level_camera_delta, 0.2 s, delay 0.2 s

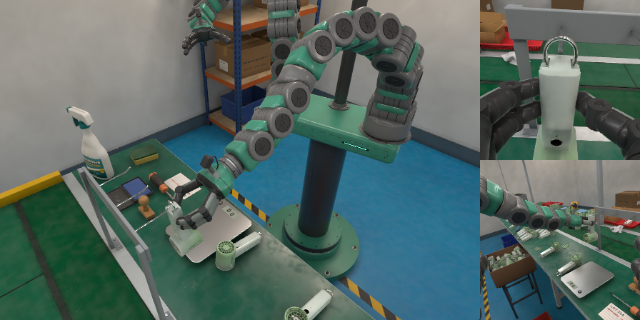R -117 334 1085, 19 7 -98, -98 11 -18, 126, tips 0 -75 146, 12 74 147, -12 74 147. L -140 512 474, -70 34 -63, -67 1 75, 24, tips 0 20 145, 12 -22 146, -12 -22 146. Camera 756, -1 61 80, 100 1 0

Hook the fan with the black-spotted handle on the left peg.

R500500500 L480513481494501506485t500472486i500523491m500524490
